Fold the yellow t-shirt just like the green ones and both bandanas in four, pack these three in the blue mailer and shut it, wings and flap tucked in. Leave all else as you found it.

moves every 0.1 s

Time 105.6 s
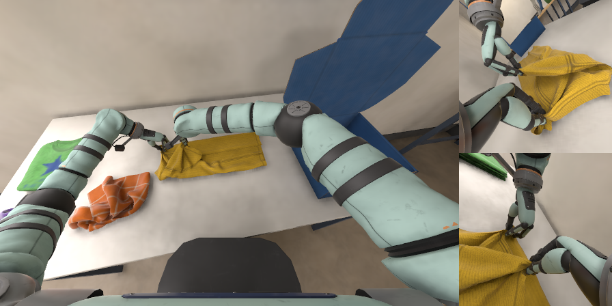C555 R457623353501600499441501581000t512535606i518543606m503539606e538555308 L432634353507600501403507479000t512471605i518460605m503460604e398591278 E500548

R501519507
R500515505501498501500
R500511503
R501506500
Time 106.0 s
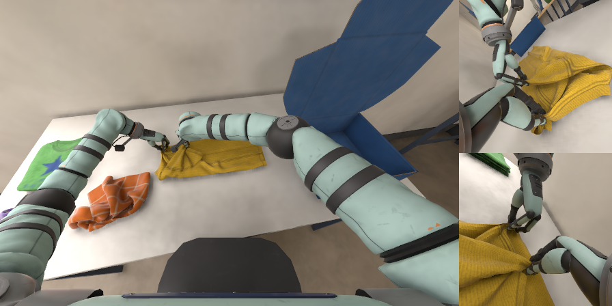C555 R457630356500600500438500579000t512535606i518543606m503539606e535562306 L432634353507600501403507479000t512471605i518460605m503460604e398591278 E500548

hold
hold
hold
R501501499
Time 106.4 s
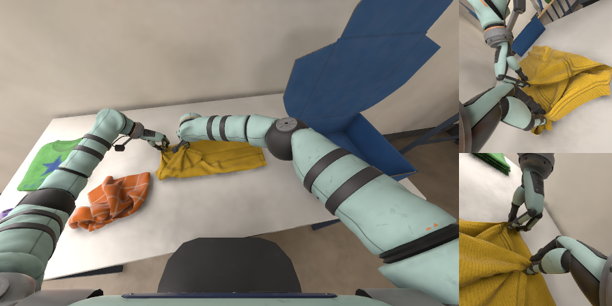C555 R457631356500600500438500579000t512535606i518543606m503539606e535562306 L432634353507600501403507479000t512471605i518460605m503460604e398591278 E500548

R501504500
R501505500
R501505500
R501502500
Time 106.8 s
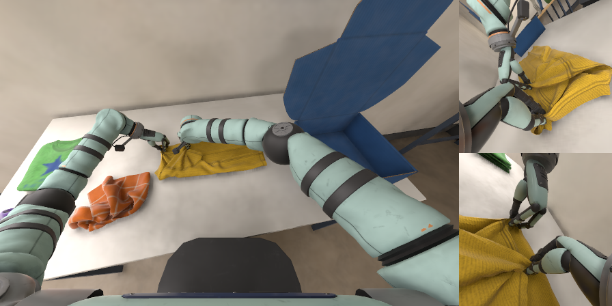C555 R457634357500600500438500579000t512535606i518543606m503539606e533565305 L432634353507600501403507479000t512471605i518460605m503460604e398591278 E500548

hold
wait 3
R502498498
hold
hold
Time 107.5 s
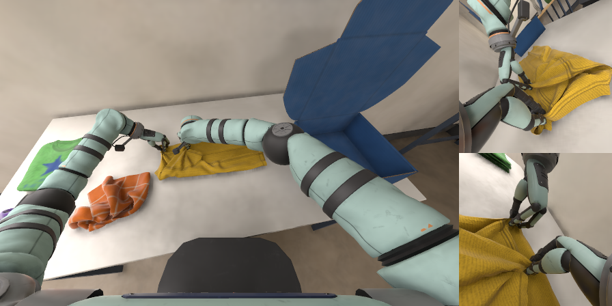C555 R457634357500600500438500579000t512535606i518543606m503539606e533565305 L432634353507600501403507479000t512471605i518460605m503460604e398591278 E500548

hold
Rt505536481i497478488m502489493
R501498499t502517493i499493497m501502498
R501497500t501494498i499509499m500513500
R500497501t500485499i499515500m500520501
R500497501t501482498i499517499m501517499
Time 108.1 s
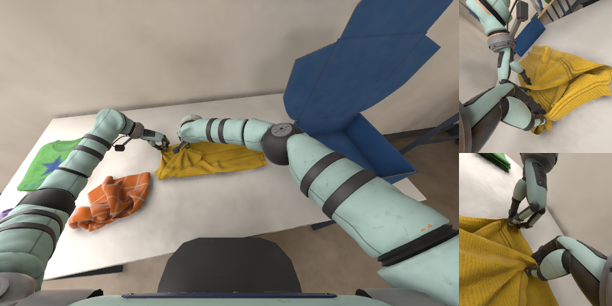C555 R457634357500600500438500579007t513531604i518550605m503551606e532565304 L432634353507600501403507479000t512471605i518460605m503460604e398591278 E500548

R500497500t500486500i500511500m501509499
R500496501t500495500i500503500m500502499
R501496501500500500500i500499500m500499500
R501497500i500498500
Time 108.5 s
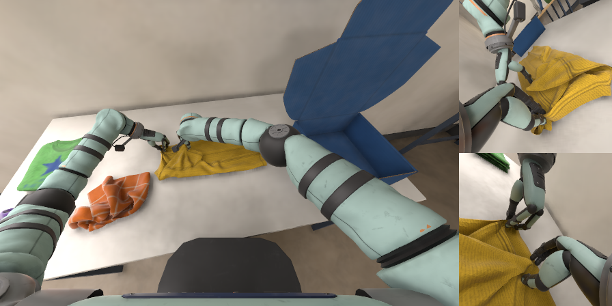C555 R456633358500600500438500579029t513519604i518560606m503560605e531565304 L432634353507600501403507479000t512471605i518460605m503460604e398591278 E500548

hold
R501498499
hold
hold
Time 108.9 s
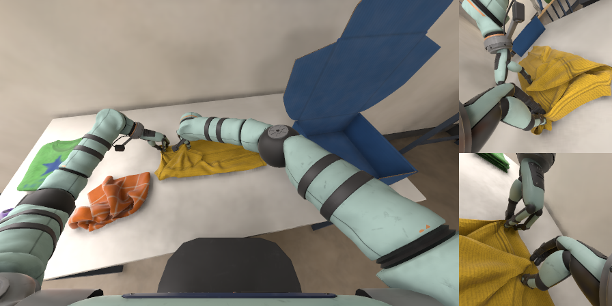C555 R456633359500600500438500579027t513519604i518559605m504559605e531565304 L432634353507600501403507479000t512471605i518460605m503460604e398591278 E500548

R503490497t500497500i500503500m500503500
R504481496500501500500t500496500i500504500m500504500e506485507
R506475496500503500500
R507471495500503500500i500502500m500502500
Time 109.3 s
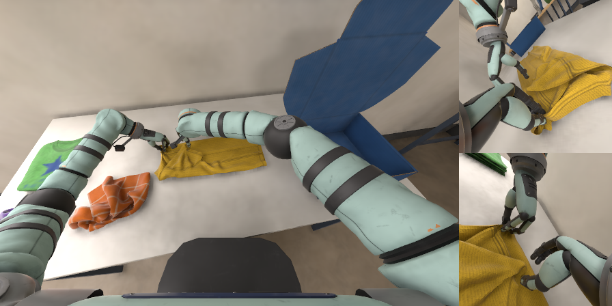C555 R457628358500600500439500580033t513517604i518562605m504562605e534559306 L432634353507600501403507479000t512471605i518460605m503460604e398591278 E500548

R509474493500503500500
R512480492499503500500
R514484492499503500500
R516486492500503500500
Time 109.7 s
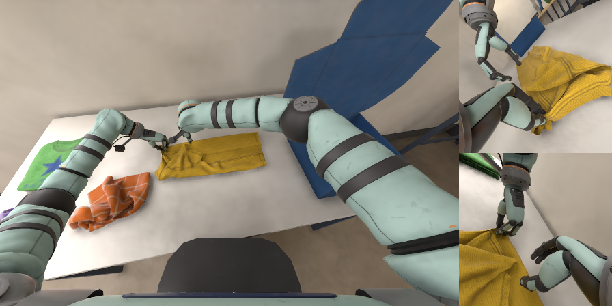C555 R461618356500600500444500583035t513516604i518563605m504563605e542552310 L432634353507600501403507479000t512471605i518460605m503460604e398591278 E500548

R518487491500503500500
R520489490499503500500
R523489490499504499500e519486504
R524489490500504499500e520485503
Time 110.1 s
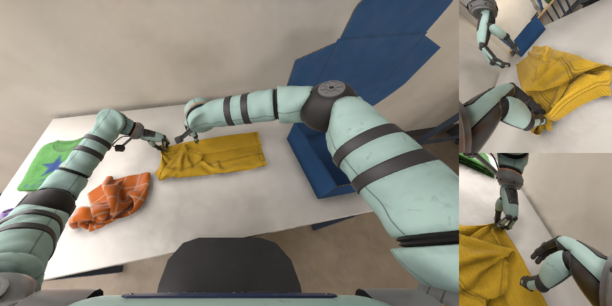C555 R470613352500600500448500586035t513516604i518563605m504563605e551545312 L432634353507600501403507479000t512471605i518460605m503460604e398591278 E500548

R526490489500503500500e524487502
R528491489499503500500
R530492488499503500500 Li495524485
R532492487499503499500
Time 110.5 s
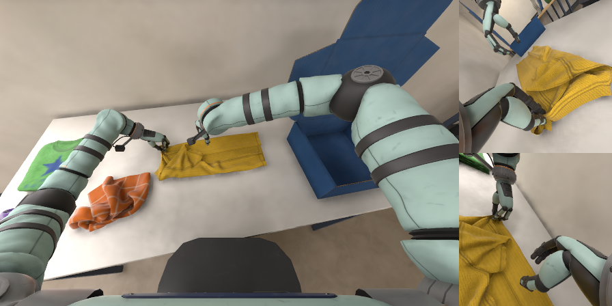C555 R480610348499600500452499588035t513516604i518563605m504563605e563540313 L432634353507600501403507479000t512471605i518460605m503460604e398591278 E500548

R534492487499503499500
R536493487500503500500
R538495486500503500500
R540495485499503499500
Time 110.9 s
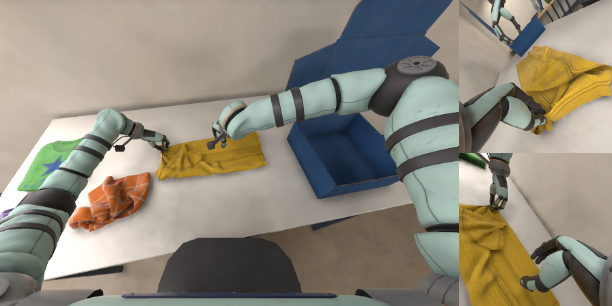C555 R497607342499600501457499590035t513516604i518563605m504563605e577536311 L432634353507600501403507479000t512471605i518460605m503460604e398591278 E500548

R543495485499503499500
R544496484499503499500e538490486
R546497483499503499500e538491483
R548497483499503500500e540495479
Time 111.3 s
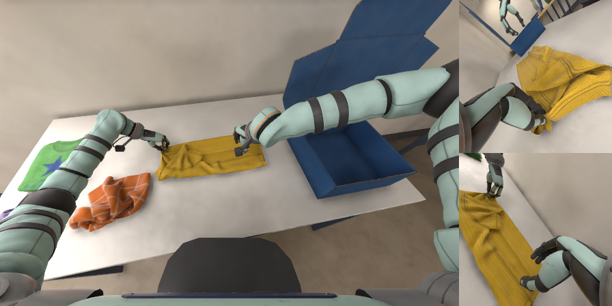C555 R516606335500600501461499592035t513515604i518563605m504563605e594533305 L432634353507600501403507479000t512471605i518460605m503460604e398591278 E500548

R546498484499503500500
R542499485500503499500
R535499488500502499500
R526499490499502499500
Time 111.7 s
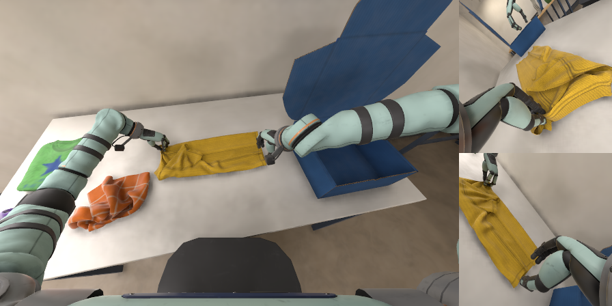C555 R534605329499600501465499593035t513516604i518563605m504563605e610531295 L432634353507600501403507479000t512471605i518460605m503460604e397591278 E500548

R515499494
hold
hold
hold
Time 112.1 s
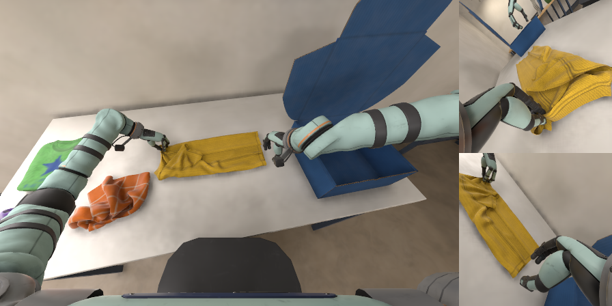C555 R537605328500600500466500594035t513516604i518563605m504563605e613531292 L432634353507600501403507479000t512471605i518460605m503460604e398591278 E500548

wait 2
R500499499
R500499500
R500499500
hold
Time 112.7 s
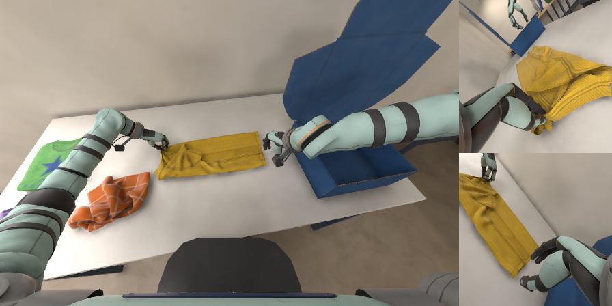C555 R537605328500600500466500594035t513516604i518563605m504563605e613531292 L432634353507600501403507479000t512471605i518460605m503460604e398591278 E500548

hold
R500503505
R499509511
R498516518501500501500
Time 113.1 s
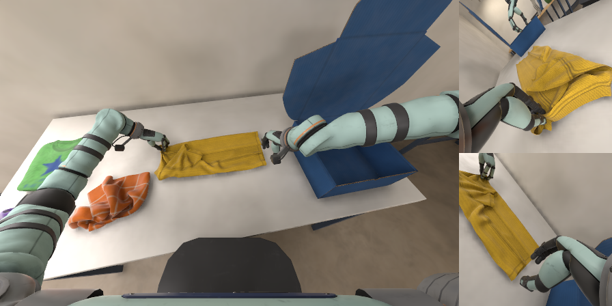C555 R537607331500600500466500594035t513516604i518563605m504563605e612533294 L432634353506600501403507479000t512471605i518460605m503460604e398591278 E500548

R499522522
R499526521e490518511
R499527518e488518511
R499528513502500500500
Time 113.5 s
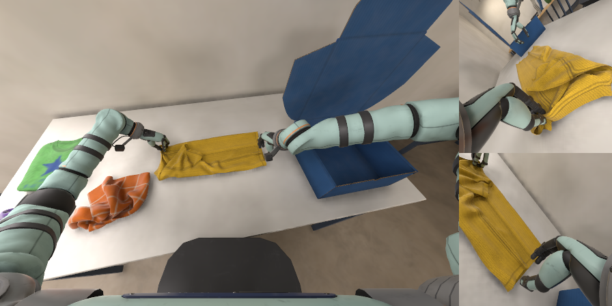C555 R536621341500600500466500594035t513515604i518563605m504563605e608540298 L432634353506600501403507479000t512471605i518460605m503460604e398591278 E500548

R499529508
R500530504
R500530502
R500525501
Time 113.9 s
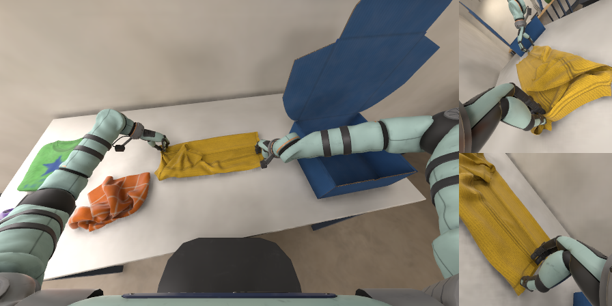C555 R536634344500600501466499594035t513515604i518563605m504563605e605551300 L432634353506600501403507479000t512471605i518460605m503460604e398591278 E500548

R500517500
R500508499
hold
hold
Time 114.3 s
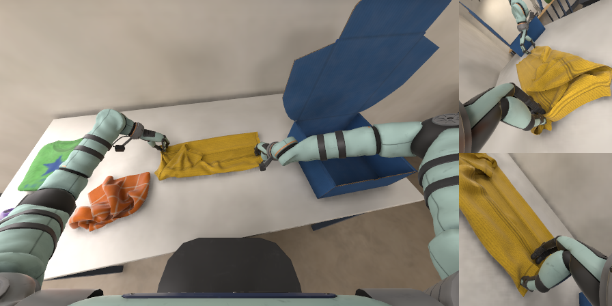C555 R536637344500600502466498594035t512516604i518563605m504563605e604555300 L432634353507600501403507479000t512471605i518460605m503460604e398591278 E500548

hold
R502501500
R504501501
R507502502i500501500m500501501
R510502503t500500501
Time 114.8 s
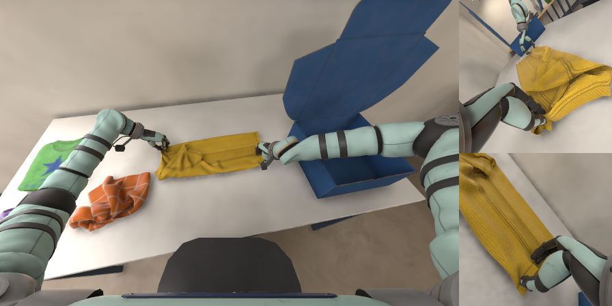C555 R537637345500600502465498594035t514516604i518563605m504563605e605555300 L432634353507600501403507479000t512471605i518460605m503460604e398591278 E500548

R511501503e504496498
R510502503e502496499
R509502503t498499500
R507502502500500500500
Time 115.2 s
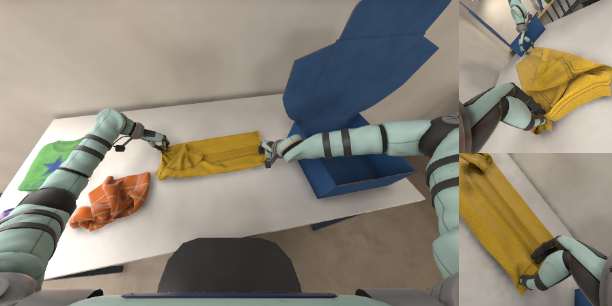C555 R541637347500600502465498594035t514516605i518563605m504563605e606553300 L432634353507600501403507479000t512471605i518460605m503460604e398591279 E500548

Rt497499500
Rm499501500
R503502500t497499500
hold
R503500499t497496500i500503500m500504500
R502493499500500500500t497495500
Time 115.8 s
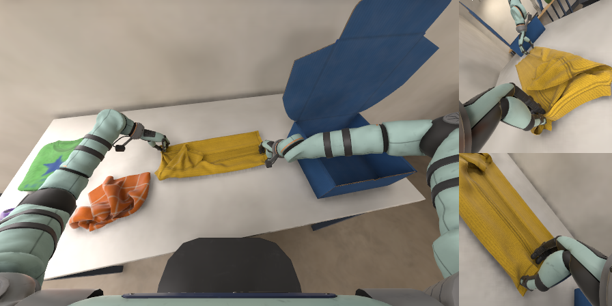C555 R541637347500600502465498594036t513516605i518564605m503564605e607553299 L432634353507600501403507479000t512471605i518460605m503460604e398591278 E500548

R500483498499498500500i500503500m500504500
R496476497499497500500m500501500
R492473496499496500500t501500500i499500500
R486476494500492499500t502501500i500499500m500499500
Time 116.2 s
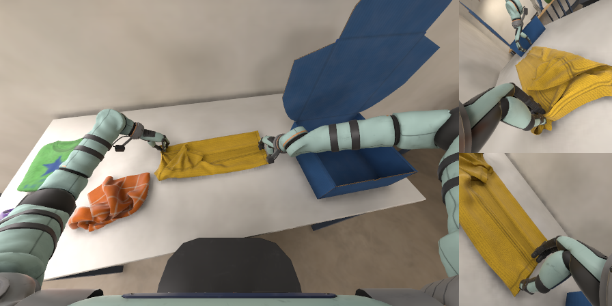C555 R539629346500600500462500592043t511511605i518567605m503567605e607546299 L432634353506600501403507479000t512471605i518460605m503460604e398591278 E500548

R480481492500489500500
R473484491499488500500
R468485489500487500500e480487512
R462486488500487500500e475489514
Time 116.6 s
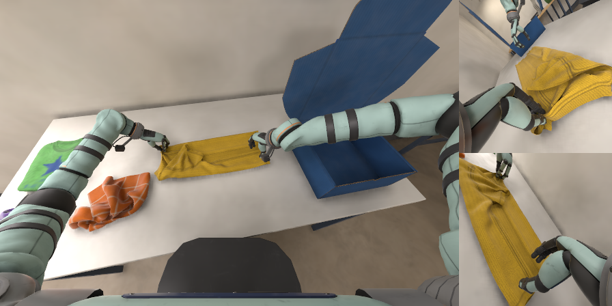C555 R528621342500600500445500584041t512512605i518566605m503566605e602540302 L432634353506600501403507479000t512471605i518460605m503460604e398591278 E500548

R458487487500487500500e474493514
R456489487500488500500e471495514
R454491487500488501500e466496514
R453492487500487501500e464497513
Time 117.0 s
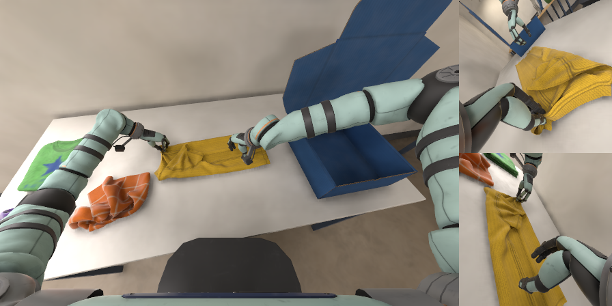C555 R508617337500600500430500572041t512512605i518566605m503566605e589537308 L432634353507600501403507479000t512471605i518460605m503460604e398591278 E500548

R454494488500487500500
R456495489500487500500
R459496490500487501500
R461498491500487501500
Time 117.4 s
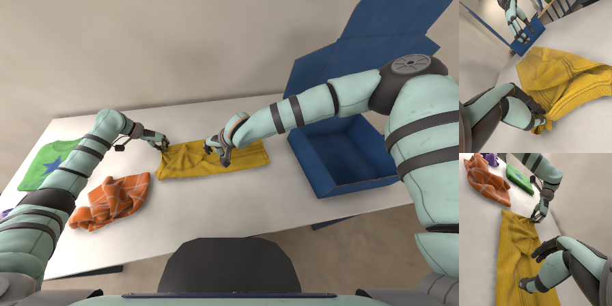C555 R488615332501600500417501556041t512512605i518566605m503566605e572536312 L432634353507600501403507479000t512471605i518460605m503460604e398591278 E500548

R462500493500486501500
R462502493500486501500
R462502493501486501500
R461503493501486501500
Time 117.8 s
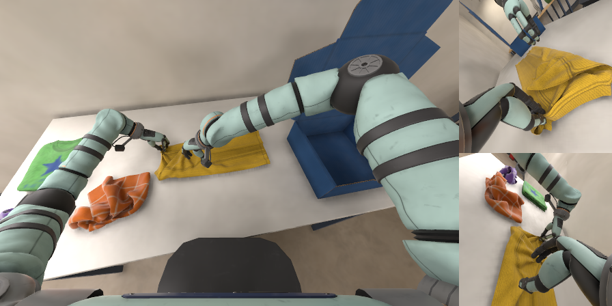C555 R471617329500600500407500537041t512512605i518566605m503566605e556537313 L432634353507600501403507479000t512471605i518460605m503460604e398591278 E500548

R461505494500486500500
R461507495500485500500
R462508495500485501500
R465508496501487501500
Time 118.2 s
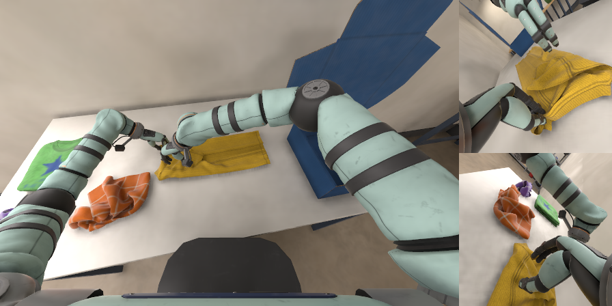C555 R453620327501600500401501515041t512512605i518566605m503566605e542547311 L432634353507600501403507479000t512471605i518460605m503460604e398591278 E500548

R469508496501489501500
R476507497500491501500
R483506498500493501500
R492503498
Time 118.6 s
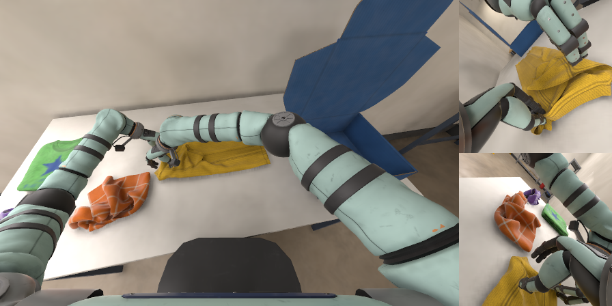C555 R441624326500600499400500500041t512512605i518566605m503566605e531559305 L432634353507600501403507479000t512471605i518460605m503460604e398591278 E500548

hold
R501498499
hold
R501499499
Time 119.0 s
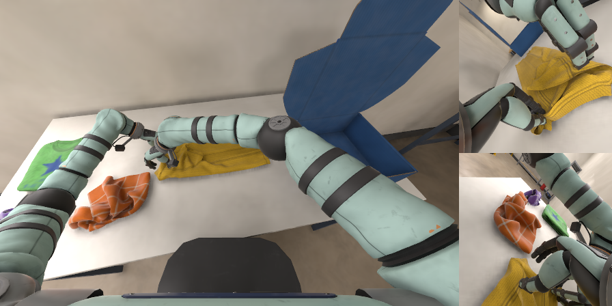C555 R440624326500600500400500500041t512512605i518566605m503566605e530560304 L432634353507600501403507479000t512471605i518460605m503460604e398591278 E500548

R501503499
R501508498
R500513498
R499518499
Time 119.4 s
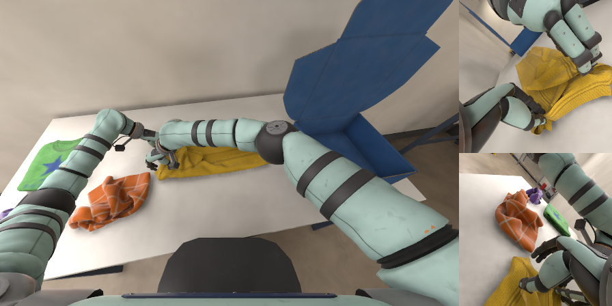C555 R440627326500600500400500500041t512512605i518566605m503566605e529563303 L432634353507600501403507479000t512471605i518460605m503460604e398591278 E500548

R499520499
R499519498
R499515498
R500510499
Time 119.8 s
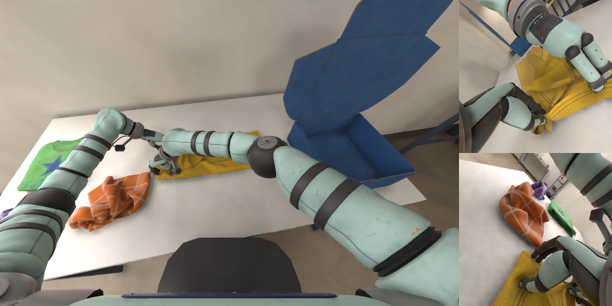C555 R439636326500600499400500500041t512512605i518566605m503566605e525570299 L432634353507600501403507479000t512471605i518460605m503460604e398591278 E500548

hold
R502503499t500502500
Rt501502500
Rm500499500
Rt501502500i500498500m500498500
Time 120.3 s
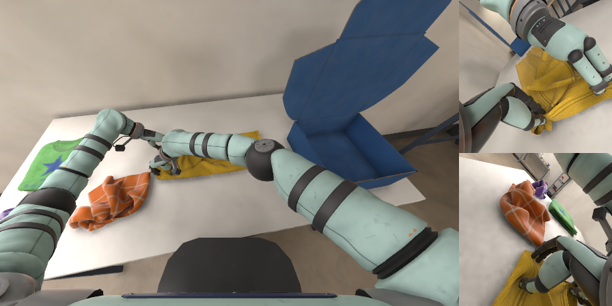C555 R438637326501600500400501500041t512512604i518566605m503566605e524570299 L432634353507600501403507479000t512471605i518460605m503460604e398591279 E500548

Rt500505500i500495500m500495500
hold
Ri500495500m500495500
Ri500495500m500495500
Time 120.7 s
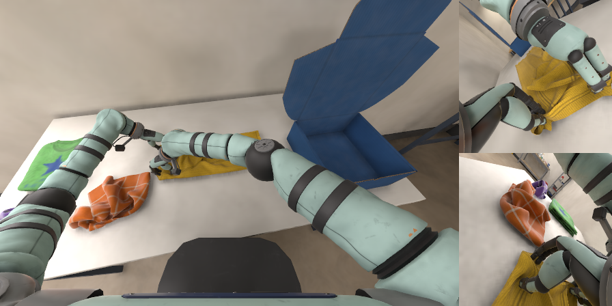C555 R438637326501600500400501500036t512512604i518561605m503562605e524570299 L432634353507600501403507479000t512471605i518460605m503460604e398591279 E500548

Rt500505500i500495500
Rt500501500i500495500m500496500
Ri500495500m500496500
Ri500495500m500496500
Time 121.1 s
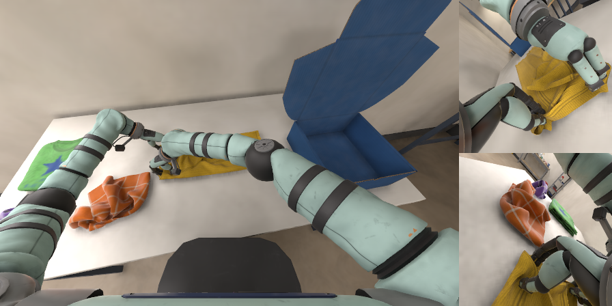C555 R438637326501600500400501500031t512512604i518556605m503557605e523570299 L432634353507600501403507479000t512471605i518460605m503460604e398591279 E500548

Rt500501500i500495500m500496500
Ri500494500m500496500
Ri500494500m500496500
Ri500494499m500496500
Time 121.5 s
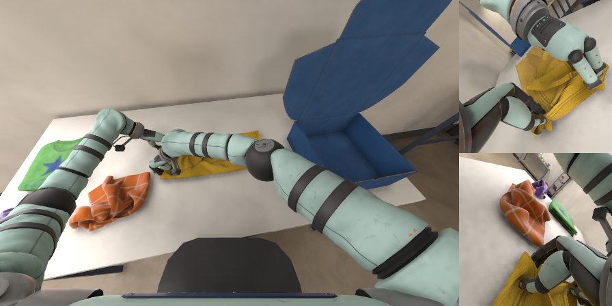C555 R438637326501600500400501500027t512512604i518550606m503552605e524570299 L432634353507600501403507479000t512471605i518460605m503460604e398591278 E500548

Ri500494499m500496500
Ri500494500m500496500
Rm500496500
Ri500495499m500496500
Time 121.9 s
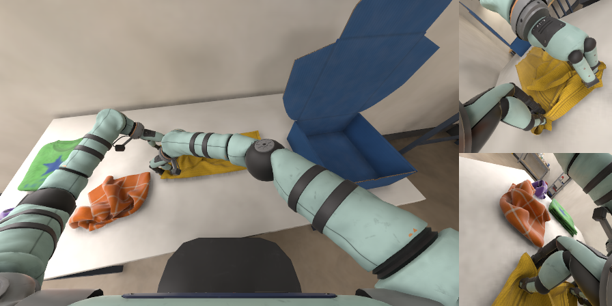C555 R438637326501600500400501500021t512512604i518543606m503547605e524570299 L432634353507600501403507479000t512471605i518460605m503460604e398591278 E500548

Ri500495498m500495500
Rm500495500
Rm500495500
Rm500495500
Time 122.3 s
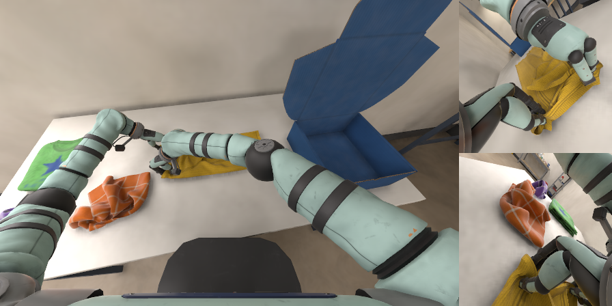C555 R438637326501600500400501500016t512512604i518539604m503542605e524570298 L432634353507600501403507479000t512471605i518460605m503460604e398591278 E500548

Rt501515498i499498499m501498498
Rt502529494i498489495m501494496
Rt504540486i497481489m501491493
Rt504535486i497481489m501490495
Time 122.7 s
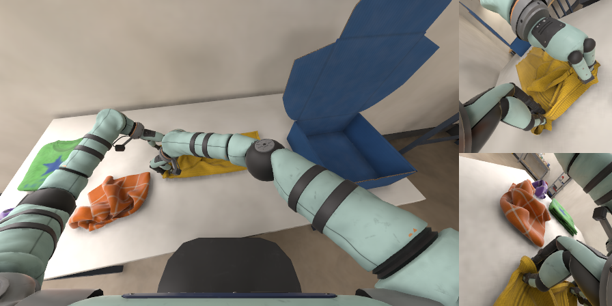C555 R439638326501600500400501500002t512522603i517537603m504537603e524570298 L432634353506600501403507479000t512471605i518460605m503460604e398591278 E500548

Rt505533485i497480487m501490495
Rt505534485
R501502498t505536484m501490495
hold
hold
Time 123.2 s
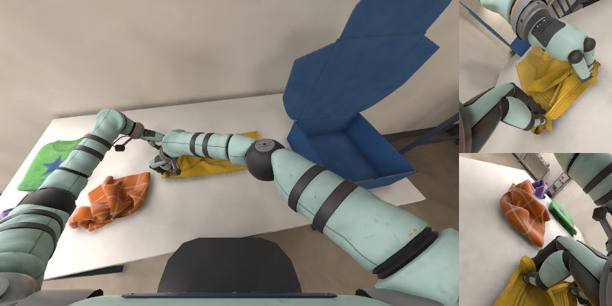C555 R438637326500600500400500500001t512523604i517536603m504536604e524570299 L432634353507600501403507479000t512471605i518460605m503460604e398591278 E500548

Rt505537484
Rt505537483
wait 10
R502498498 L501495500
R503492499e503493505 L503490501
R505485500 L506485502
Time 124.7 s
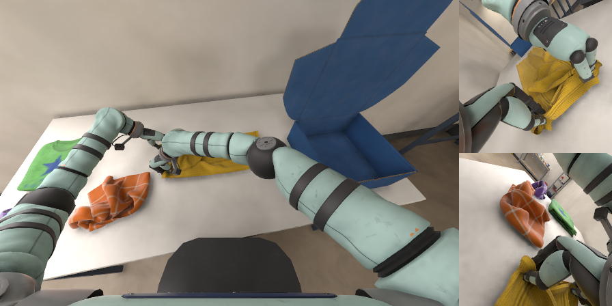C555 R439636326500600500400500500001t512523604i517537604m504536605e525569299 L433632353507600501403507478000t512471605i518460605m503460604e398591278 E500548

R508479499 L509481502
R511478499 L511480501
R513479500 L512481502
R515480501 L513483503
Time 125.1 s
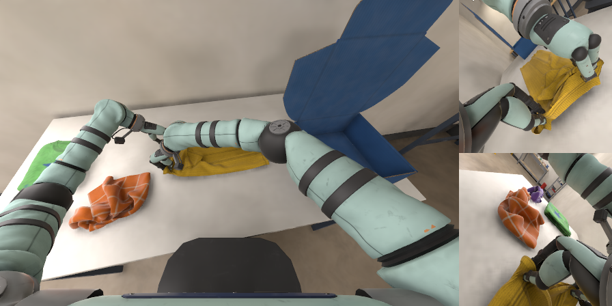C555 R443628327500600500400500500001t512523604i517536603m504537605e532562305 L437625355506600501403507479000t512471605i518460605m503460604e398588281 E500548

R516481502 L514484503
R519483503 L516484503
R520485502 L517485502
R518488501 L515488502
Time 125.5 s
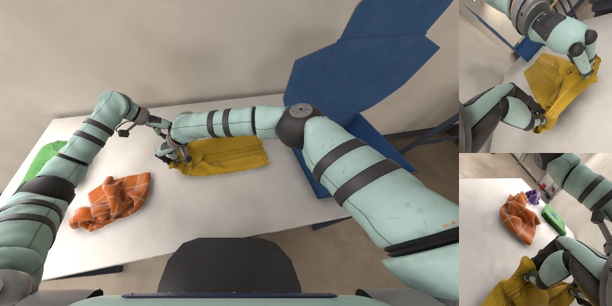C555 R450621328500600500400500500001t512523604i517536603m504537605e541556309 L444618356506600501403506478000t512471605i518460605m503460604e399586284 E500548

R513492501 L510492501
R507496500e503497502 L505495500
hold
hold
